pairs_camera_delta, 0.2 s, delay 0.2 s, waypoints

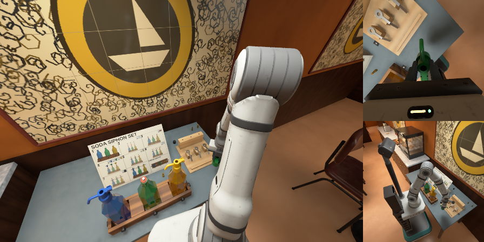R 197 208 741, 1 75 66, 93 23 -27, 27. Base. Camera 1578, 0 -76 -65

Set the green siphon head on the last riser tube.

position x=-59 y=-38 z=-77 rotation rx=-0.2 ry=-20.9 rz=-17.4 grip=-9 | base forward=+0 left=+0 turn_left=+0.0
